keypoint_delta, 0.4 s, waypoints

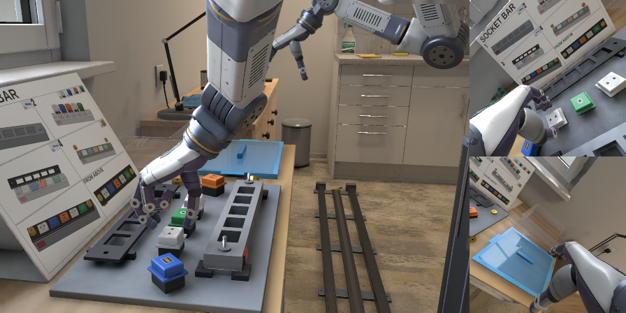R 133 132 1226, 0 100 0, -99 0 14, 96, tips 15 -12 123, 21 106 124, 4 106 125, -13 107 122, -28 104 102. L -100 295 641, 1 100 0, 99 -1 -15, 39, tips 15 -20 124, 24 -74 125, 6 -74 125, -10 -40 66, -21 -39 60. Base. Camera 368, 0 28 96, 100 0 0

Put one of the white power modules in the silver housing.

R500500500 L502521500504500499495499500t500500500i500500500r500500500l501500500 B500500500
